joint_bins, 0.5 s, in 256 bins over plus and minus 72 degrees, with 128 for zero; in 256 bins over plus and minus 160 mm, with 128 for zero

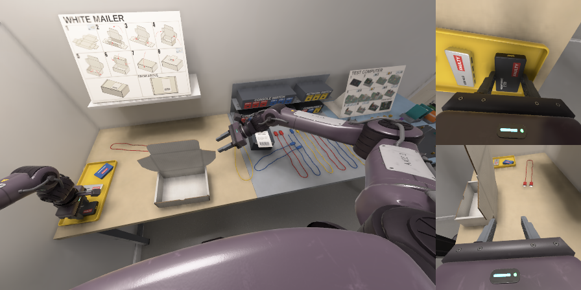R joints 71 54 -90 86 -38 34 44, 542 -119 154, 7 82 -57, 100 -9 0, 55. L joints 78 70 -111 83 -60 -16 13, 426 518 19, 1 27 -96, -100 2 0, 56. Torso joints 834. Base. Camera 130 -16 688, 60 -14 -78, -22 -98 0

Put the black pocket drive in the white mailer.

128 128 128 128 128 128 128 128 135 137 132 141 117 124 129 120 128 128 128 128
